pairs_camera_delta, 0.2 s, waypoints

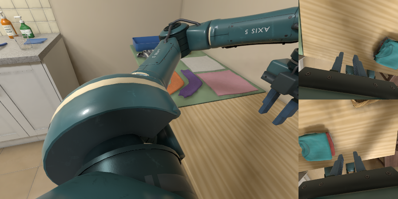R 399 306 3, -1 79 62, 26 60 -76, 30. L 302 36 345, -2 78 63, 27 61 -75, 29. Base. Head 75 38. Camera 445, 0 -79 -62

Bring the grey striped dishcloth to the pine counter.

R: position x=+0 y=+0 z=+0 | L: position x=+0 y=+0 z=+0 | base forward=-1 left=+23 turn_left=+0.0 | head pan=-0.1 tilt=+0.0
